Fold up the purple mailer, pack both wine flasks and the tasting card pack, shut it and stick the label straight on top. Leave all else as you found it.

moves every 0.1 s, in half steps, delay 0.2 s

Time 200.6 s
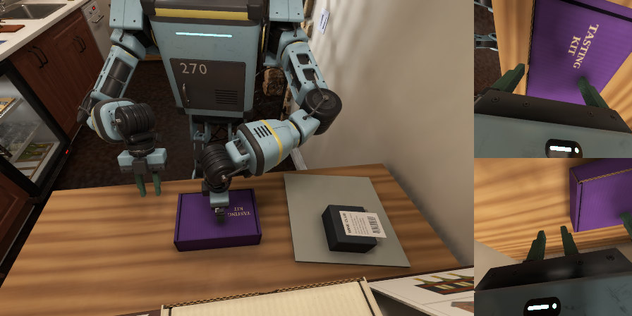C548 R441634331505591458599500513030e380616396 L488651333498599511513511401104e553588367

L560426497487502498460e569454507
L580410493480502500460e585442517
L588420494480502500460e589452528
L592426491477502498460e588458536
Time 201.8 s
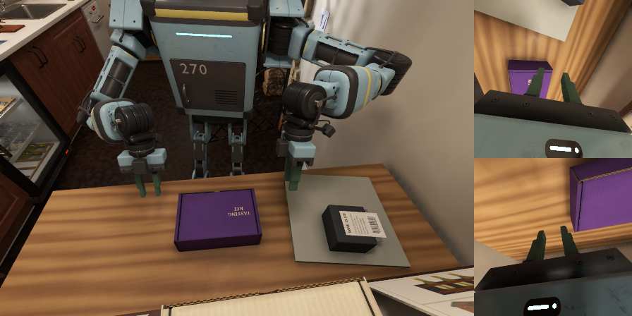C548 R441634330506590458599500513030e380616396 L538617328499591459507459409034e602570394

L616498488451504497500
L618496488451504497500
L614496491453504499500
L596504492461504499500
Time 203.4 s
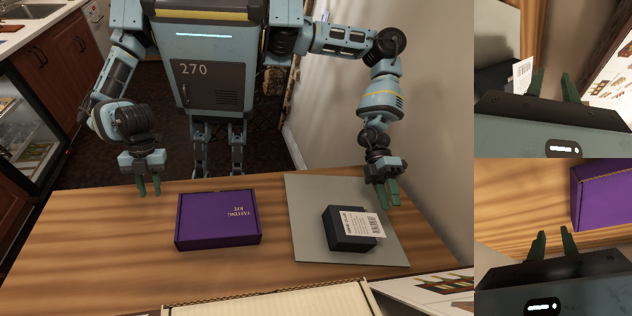C548 R441634330505590458599500513030e380616396 L610634322497528404499404472034e620571434

L510512498498500500500
hold
hold
L500512500
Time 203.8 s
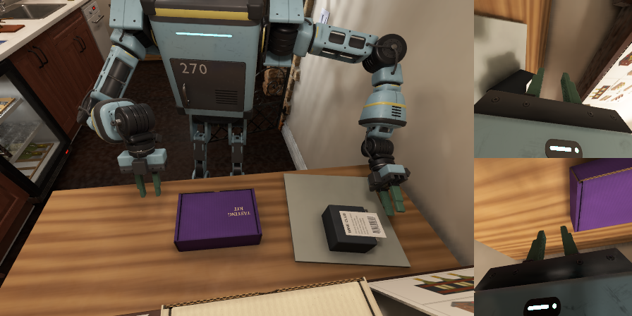C548 R441634330505590458599500513030e380615396 L616640321496524403499403476034e619573429

L500526500
L496536499
L493538497
L492532500498498500500
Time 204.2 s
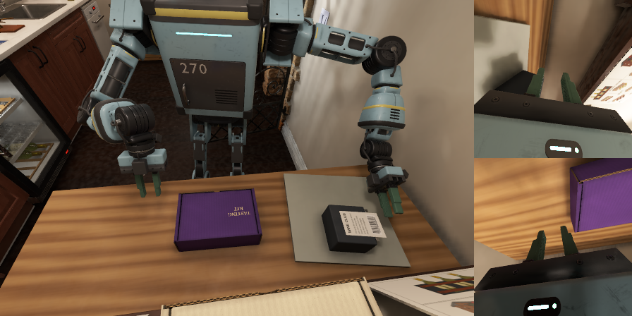C548 R441634330505591458599500513030e380615396 L616644322496524403499403476034e618574427

L488518500
L478510500496500501500
L472506501
L474506501498500500500
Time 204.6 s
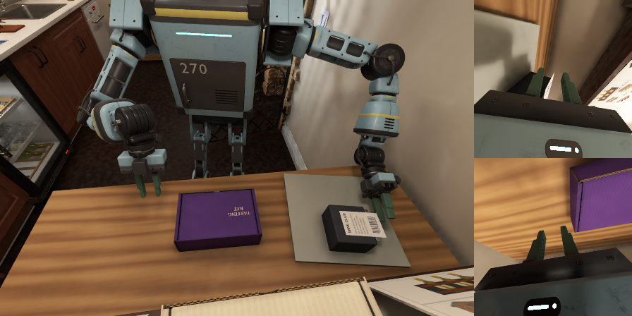C548 R441634330505591458599500513030e380615396 L614650321496523403499403477034e616578423

L480502500
L488500500
hold
hold
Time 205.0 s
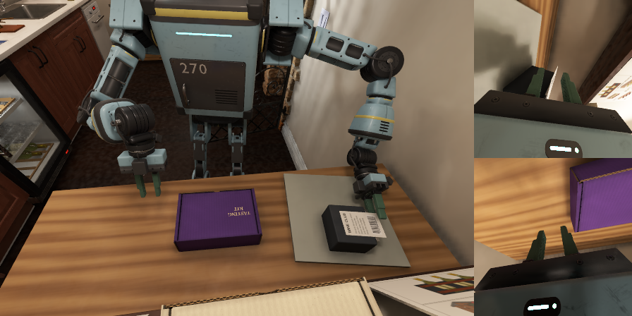C548 R441634330505591458599500513030e380615396 L608651321496521402500402479034e616579421

L502500500500500500466
hold
hold
hold
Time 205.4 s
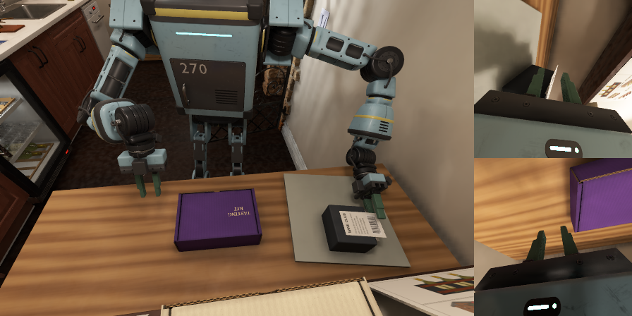C548 R441634330505591458599500513030e380615396 L608651321496521402499402479026e616579422

hold
hold
hold
hold
L498492502
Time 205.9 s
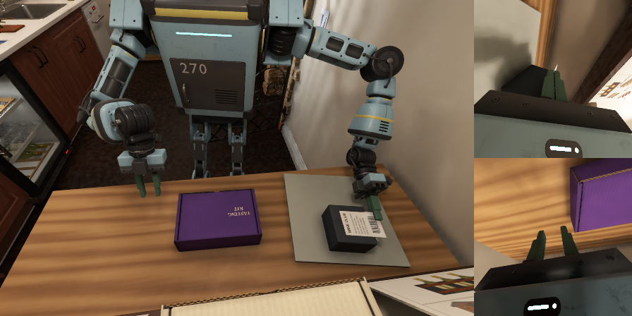C548 R441634330505591458599500513030e380615396 L608651321496521402500402479000e616579422

L498474502
L500436500
L502408500
L496418501
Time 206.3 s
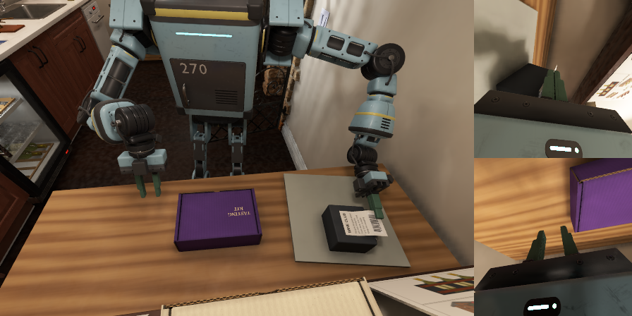C548 R441634330505591458599500513030e380616396 L608647321496521402500402479000e617577423

L486446501
L467468500498498498500
L447478502
L423488504496498501500
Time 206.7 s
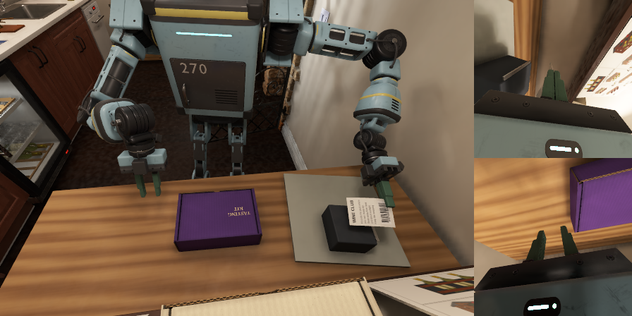C548 R441634330505591458599500513030e380615396 L606631322496521402500402479000e619571433

L403496506496496501500
L394502508496496501500
L392502508496496499500e486516446
L393502506496496499500e479518433
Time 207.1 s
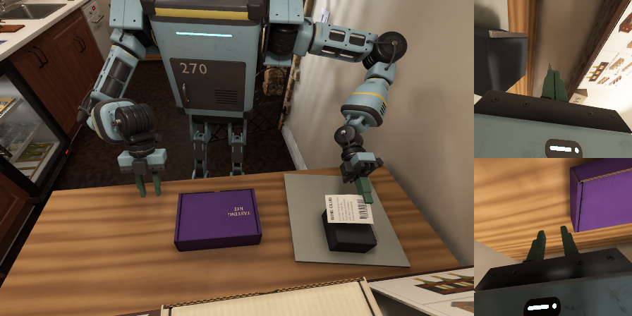C548 R441634330505591458599500513030e380615396 L587629322499519402500402481000e619572431

L393500504496496501500
L394504508496496501500
L394502508496496501500
L396502507496496501500
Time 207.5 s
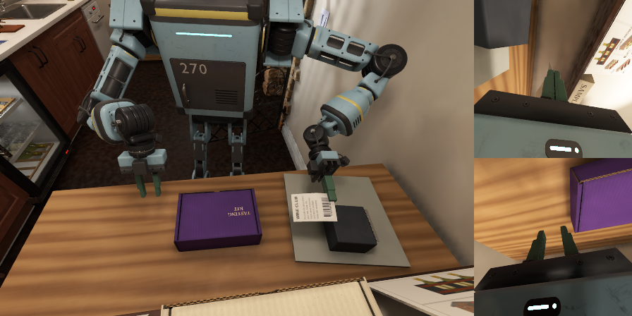C548 R441634330505591458599500513030e380616396 L563630324502516401500401484000e615577417

R502500500502498500500 L395502505496496501500e439538416
R511498496505484503500 L393502506498496500500e429538416
R523496494508466509500 L393500506496496499500e420542423
R537496491510448512500 L395502505496494499500e414546431
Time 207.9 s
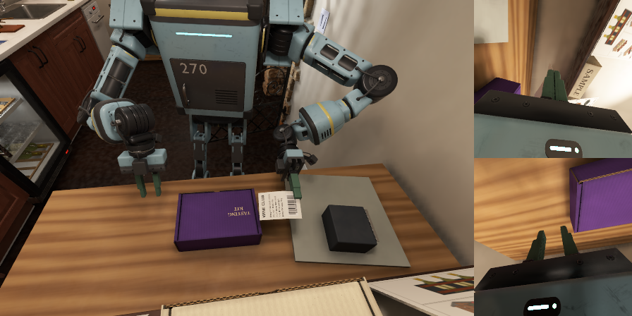C548 R442634330506591459599500515030e380615396 L540630325505513401501401487000e604585400

R547494489513434514500 L395504505496494501500e407546438
R548494487515428515500 L394504508e405544447
R546490487515428515500 L396502507496496501500e402540455
R547492489515426517500 L398506507e397540462
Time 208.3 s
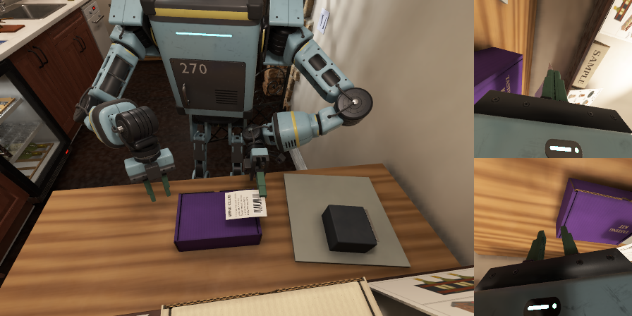C548 R450633328511595470583508555030e384609390 L516631327509510401501401490000e585595384

R544490488513426516500 L403508506498496500500e401536474
R544492488515428515500 L430516505
R543492488515428515500 L456528502498498500500
R539498491513436514500 L482552501
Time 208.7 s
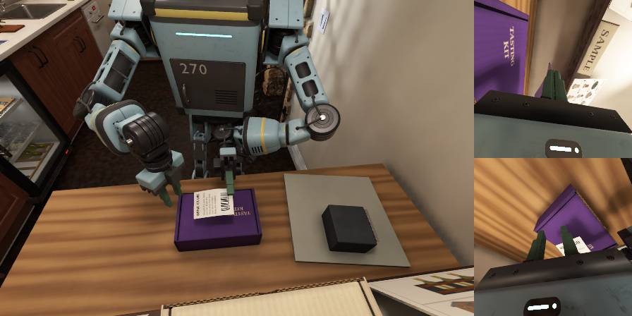C548 R460631326510599487539508592030e395600381 L494632328511508401501400492000e563603376

R533502490508446513500 L492568501
R521508492506464509500 L496552501
R509514496503480504500 L498526500e494506503
R504526499 L498514500
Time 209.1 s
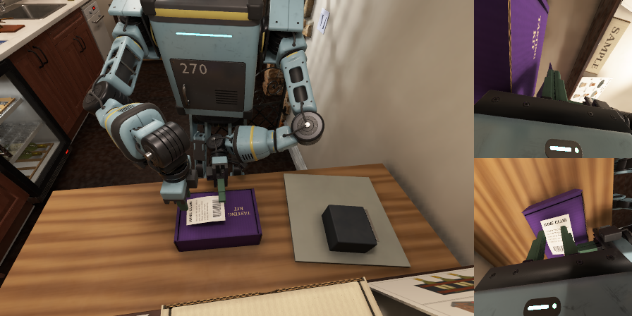C548 R469631323501600499495501600030e409590376 L490644328512507401501400493000e555611378

R500532500500498500500 L500512500
R500522500
hold
R500502500
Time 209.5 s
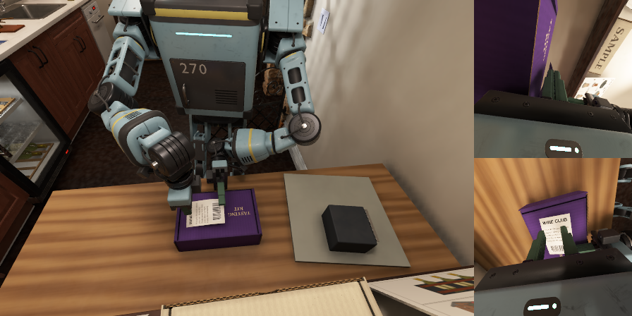C548 R469637323500600500488500599030e412591376 L490647328512507401501400493000e553612379

R500502500
R500504500
R502522502
R503542504
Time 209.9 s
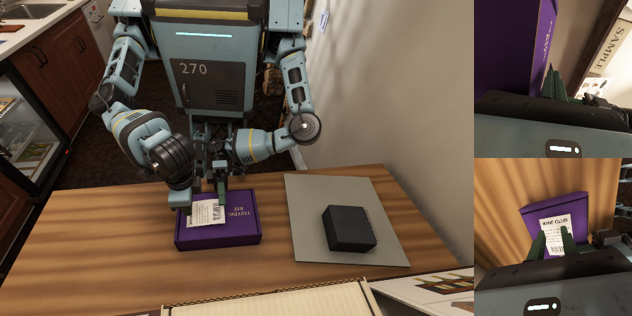C548 R469637323500600500489500599030e412592376 L490647328512507401501400493000e554612379

R501552506
R501548506
R500538502
R502526500
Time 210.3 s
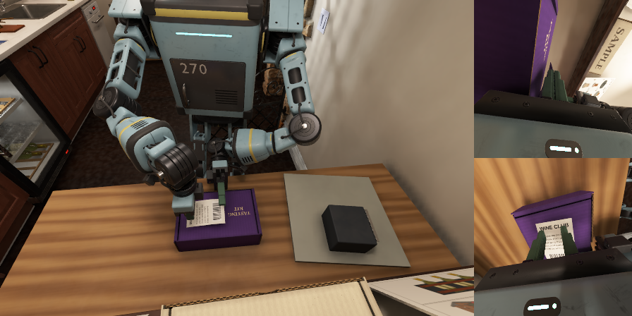C548 R470646324500600500489500599030e413595377 L490647328512508401501400493000e554612379

R500520500
R500518500
R498514500 L500500500
R498512500500500502500
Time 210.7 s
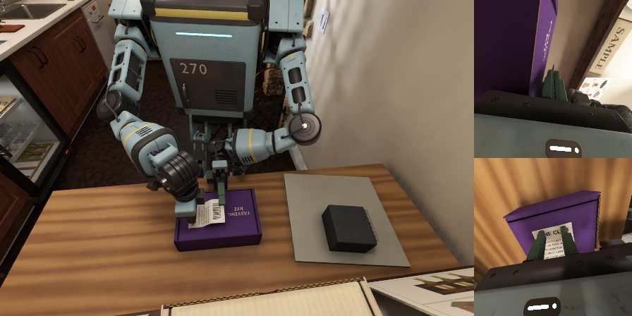C548 R470652324501600500488500599030e414598378 L490647328512508401501400493000e554612379

hold
hold
L502496500500500500512
L500494498
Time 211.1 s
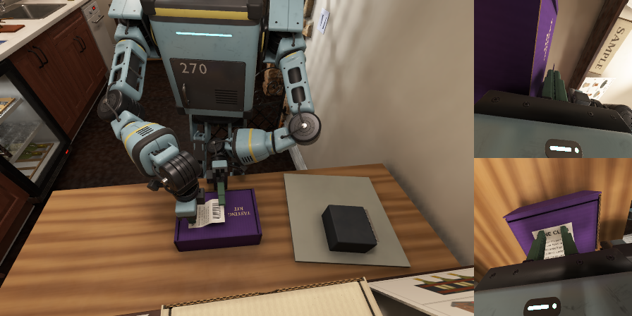C548 R470652324500600499488501599030e414598379 L490647328512508401501400492000e553612379

L500492498
L502492500
L516494499
L529498501
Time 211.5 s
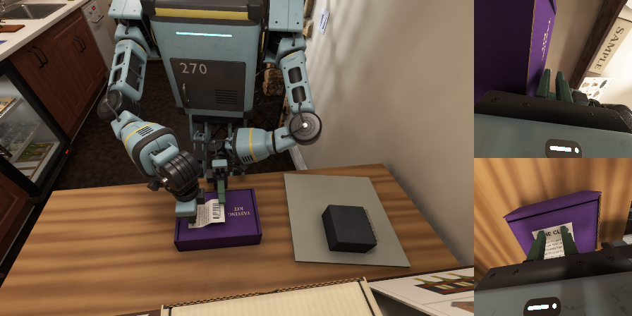C548 R470652324500600499488501599030e414598379 L490646328512508401501400492012e554612379

L537500503
R498508500 L538498505502500500500
R504488501 L543490510516500501500e549474501
R514470501 L548478519531500504500e564460502
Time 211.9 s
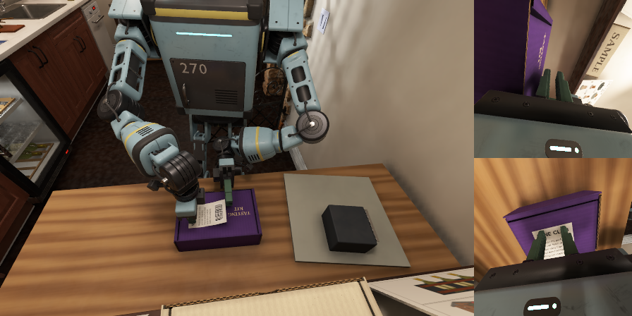C548 R470652324500600499488501599030e414598379 L497645329512508401501400492012e559611379

R533468502 L550470525538500505500e571454509
R544486506 L548472530537500503500e568456514
R540514507 L539478523531500502500e553464512
R527530503 L527484515523500502500
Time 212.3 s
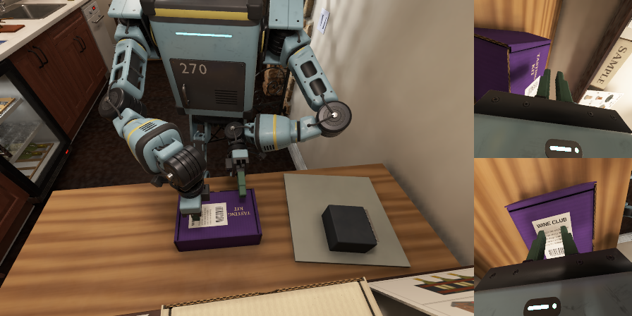C548 R475647325500600500488500599030e416596378 L507640334511531405504405470012e572603380

R512532500 L512494508513500502500
R502524500 L502498502
hold
R500510502
